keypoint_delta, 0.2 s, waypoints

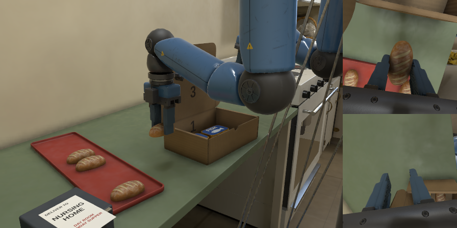R 275 180 1142, -13 97 21, 69 24 -68, 36. L -29 276 763, -1 100 0, 70 0 -71, 39. Base. Camera 1172, -1 30 95, 100 2 0

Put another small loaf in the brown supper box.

R500500500 L545500526499500504505500498
